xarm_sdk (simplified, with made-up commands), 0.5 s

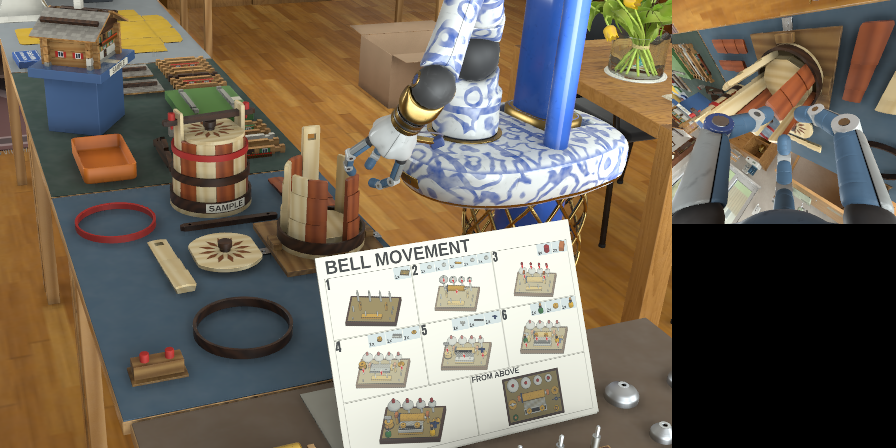R 382 104 195, 11 -57 -82, 73 61 -32, 32, tips 0 -22 145, 19 11 145, -25 14 146. Base. Camera 1337 1449 899, -50 -75 -44, -84 53 4
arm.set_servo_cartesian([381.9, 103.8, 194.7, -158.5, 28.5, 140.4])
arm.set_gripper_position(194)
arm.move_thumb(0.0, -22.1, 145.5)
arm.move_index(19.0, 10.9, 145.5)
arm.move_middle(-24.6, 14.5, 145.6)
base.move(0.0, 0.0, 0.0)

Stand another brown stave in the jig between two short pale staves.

arm.set_servo_cartesian([386.2, 72.4, 192.0, -180.3, 5.5, 88.0])
arm.set_gripper_position(208)
arm.move_thumb(0.0, -25.5, 146.4)
arm.move_index(22.3, 12.5, 146.3)
arm.move_middle(-21.8, 12.8, 145.8)
base.move(0.2, -0.1, 0.0)
